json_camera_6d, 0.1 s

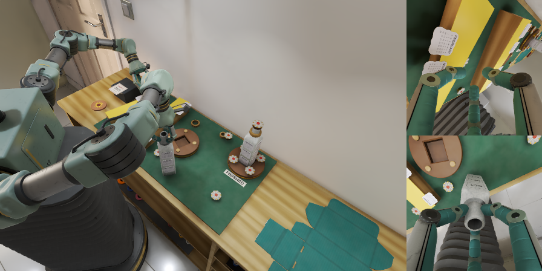R -145 4 855, -4 66 75, -14 74 -66, 23, tips 0 -19 146, 16 11 146, -17 11 146. L -311 -258 1246, 40 91 14, 92 -38 -11, 30, tips 0 23 147, 20 -12 147, -20 -11 147. Base. Camera 898, 4 -66 -75
{"right": {"position": [-0.145, 0.004, 0.855], "rotation": [0.990, 0.130, -0.060, -0.138, 0.741, -0.657], "gripper": 0.023, "thumb": [0.000, -0.019, 0.146], "index": [0.016, 0.011, 0.146], "middle": [-0.017, 0.011, 0.146]}, "left": {"position": [-0.311, -0.258, 1.246], "rotation": [0.047, -0.175, 0.983, 0.916, -0.385, -0.112], "gripper": 0.030, "thumb": [0.000, 0.023, 0.147], "index": [0.020, -0.012, 0.147], "middle": [-0.020, -0.011, 0.147]}, "base": [0.000, 0.000, 0.000]}

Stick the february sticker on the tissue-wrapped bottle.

{"right": {"position": [-0.144, 0.004, 0.854], "rotation": [0.978, -0.127, 0.166, 0.204, 0.741, -0.640], "gripper": 0.008, "thumb": [0.002, -0.001, 0.137], "index": [-0.008, -0.003, 0.131], "middle": [0.009, -0.002, 0.130]}, "left": {"position": [-0.331, -0.290, 1.292], "rotation": [0.028, -0.185, 0.982, 0.919, -0.383, -0.098], "gripper": 0.030, "thumb": [0.000, 0.023, 0.147], "index": [0.020, -0.012, 0.147], "middle": [-0.020, -0.012, 0.147]}, "base": [0.000, 0.000, 0.000]}
